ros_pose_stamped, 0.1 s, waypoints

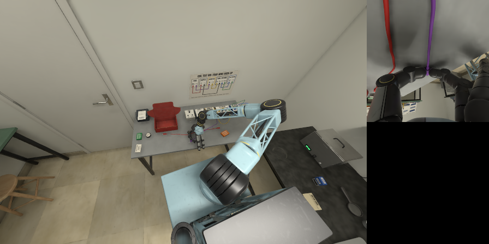R 492 -77 9, -25 46 -85, -94 -32 11, 4, tips 0 -16 158, 30 121 160, 0 12 161, -30 121 161. Camera 10 178 1026, 56 -20 -80, -34 -94 0
pose: {position: {x: 0.4919, y: -0.0773, z: 0.0088}, orientation: {x: -0.774, y: 0.572, z: 0.246, w: 0.113}}
gripper: {position: 0.0041}
thumb: {thumb_x: 0.0000, thumb_y: -0.0155, thumb_z: 0.1584}
index: {index_x: 0.0303, index_y: 0.1206, index_z: 0.1604}
middle: {middle_x: 0.0000, middle_y: 0.0119, middle_z: 0.1605}
ring: {ring_x: -0.0303, ring_y: 0.1205, ring_z: 0.1607}

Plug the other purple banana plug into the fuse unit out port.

pose: {position: {x: 0.4928, y: -0.0782, z: 0.0093}, orientation: {x: -0.774, y: 0.572, z: 0.246, w: 0.111}}
gripper: {position: 0.0007}
thumb: {thumb_x: 0.0000, thumb_y: -0.0069, thumb_z: 0.1529}
index: {index_x: 0.0303, index_y: 0.1083, index_z: 0.1692}
middle: {middle_x: 0.0000, middle_y: -0.0026, middle_z: 0.1520}
ring: {ring_x: -0.0303, ring_y: 0.1082, ring_z: 0.1694}
